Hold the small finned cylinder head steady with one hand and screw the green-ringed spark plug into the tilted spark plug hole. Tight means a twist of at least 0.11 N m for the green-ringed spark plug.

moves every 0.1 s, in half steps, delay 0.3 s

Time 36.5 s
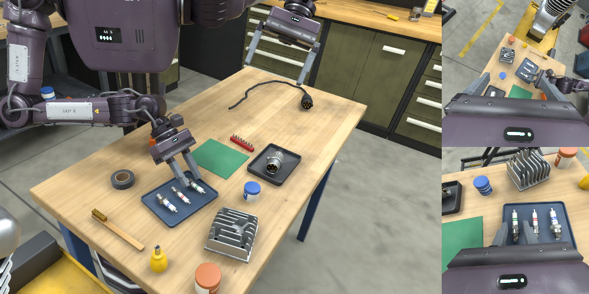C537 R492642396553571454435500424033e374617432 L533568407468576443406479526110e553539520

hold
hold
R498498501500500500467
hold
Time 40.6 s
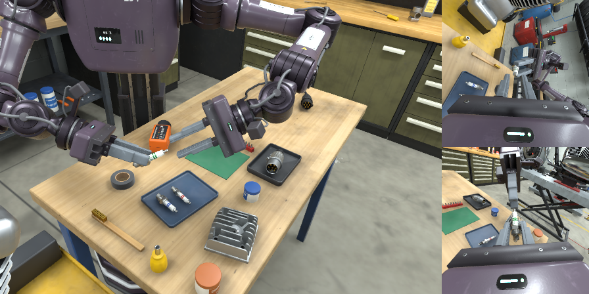C537 R472600368595531496508466406022e364609423 L483594371411540478455415527024e569557462

L487500501
L478504499
L472506496
L472510496
L473510497
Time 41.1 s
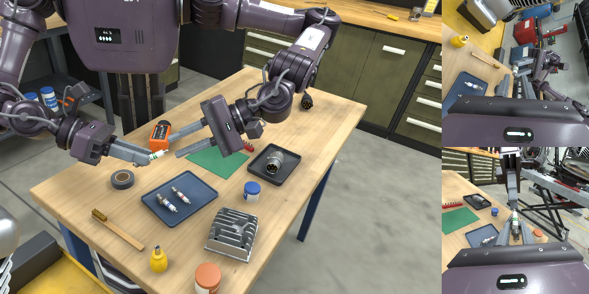C537 R472600368595531496508466406022e364609423 L482594371411540478455415527024e569557461

L480508498
L486504499
hold
hold
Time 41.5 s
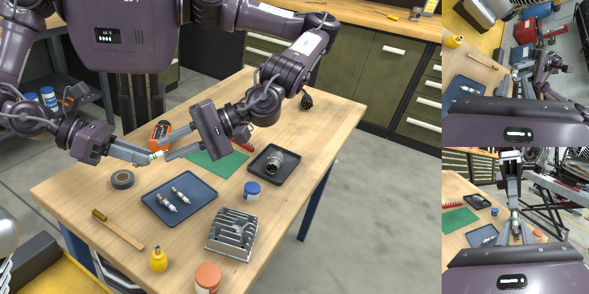C537 R472600368595531496508466406022e364609423 L476597370411540478455415527024e567560457

L497498502500502500476
hold
hold
hold
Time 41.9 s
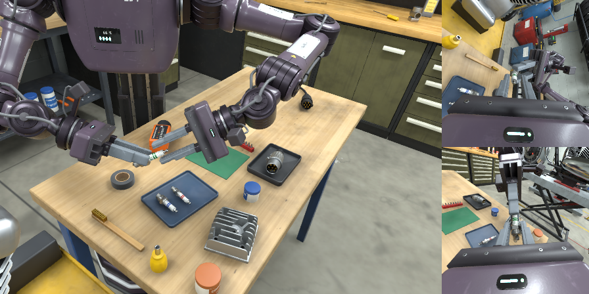C537 R472600368595531496508466406022e364609423 L475597369411540478455415527024e567560457

L498498504
hold
L496496505500500500500
hold
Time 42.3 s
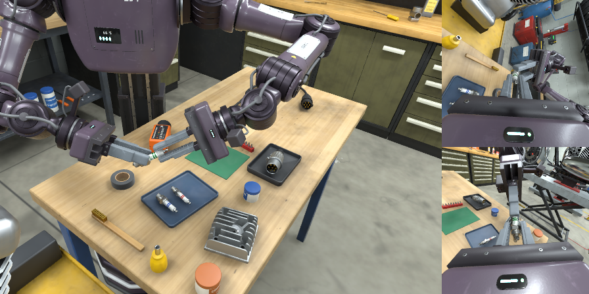C537 R472600368595531496508466406022e363609423 L475598369411540479455415527011e567560456

hold
R498502501500502500515
R498502501500502500513
L497496502
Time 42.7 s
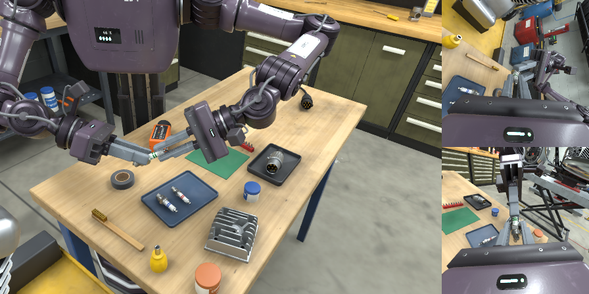C537 R472600368595531497508466406022e363609423 L475598369411541478454415527011e567560457

hold
hold
hold
hold
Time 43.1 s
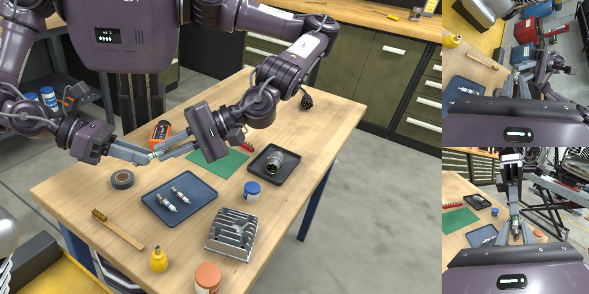C537 R472600368595531496507466406036e363609423 L475597369411541479455415527011e567560456

R495496503
R489494502
R480492502
R474492504 L499498503502498499500
R470490504e473486497 L504500500506494499500
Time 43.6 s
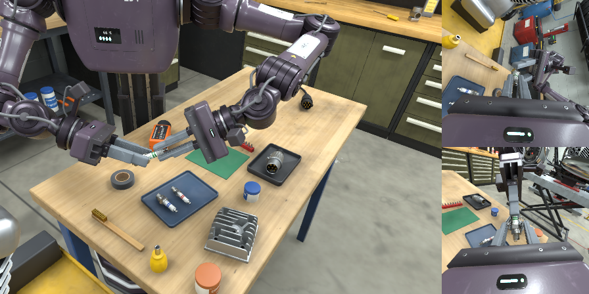C537 R471600368595531496507466406035e363609423 L475597369411540479455415527011e567560456

R467488503e462480495 L511504496511490498500
R473490502501500502500e472484496 L519508493519484496500
R482498501502502503500 L524510493525480495500
R498504501504504502500 L527510491526478494500
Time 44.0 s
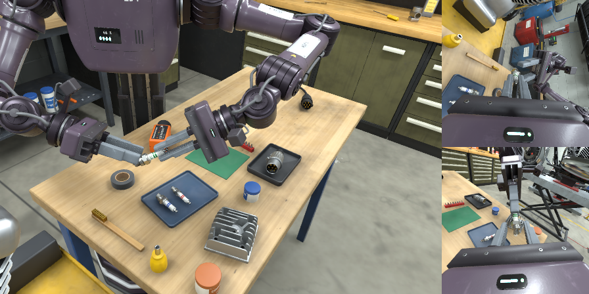C537 R466598368595531496507466406035e357607423 L476598369412542477454414523011e567560457

R512512500505506504500 L530510492526478494500
R520516498506508506500 L530510492527476495500
R522516498507508508500 L530510492527476495500
R525516499507508508500 L530510492526478494500
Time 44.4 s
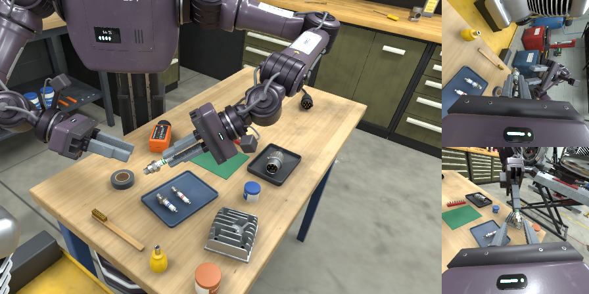C537 R464598368594534494506468405035e356606423 L482600367418550473449414500011e568558458

R524518497508510505500 L529512490528478493500
R524518497508510505500 L527512491529476494500
R522518498506508506500 L528510493527476495500e497496483
R522516498506508506500 L529510494526476494500e498490480
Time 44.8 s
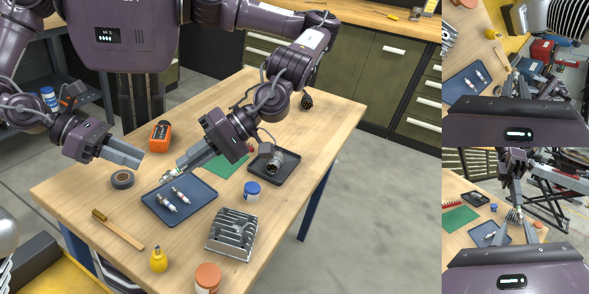C537 R469602367592539491502473404035e360607422 L489603364425559470448419473011e567558457

R523516500507508508500 L529510494528476493500e495496475
R524516497507508508500 L528510493529478494500
R524518497508510505500 L528510493527478495500
R524518497508510505500 L529512494526476494500
